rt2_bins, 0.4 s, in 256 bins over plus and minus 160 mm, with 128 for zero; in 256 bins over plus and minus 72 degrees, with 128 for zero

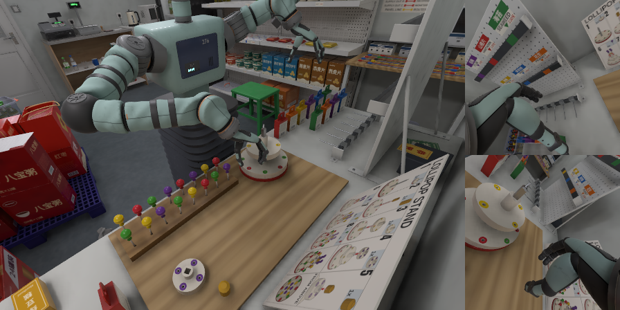R 488 -153 162, 18 -10 -98, 54 84 2, 44, tips 13 11 104, 18 68 106, 3 67 106. L 420 201 357, 0 0 -100, -87 -50 0, 81, tips 13 10 103, 18 -89 104, 3 -90 105. Base. Camera 838 -525 577, -60 52 -61, 69 72 -7

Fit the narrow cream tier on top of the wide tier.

0 145 55 110 131 132 117 115 128 128 128 128 128 128 128 128 128 128 128 128 128 128 128 0 128 128 128 128 128 128 128 128 128 128 128 128
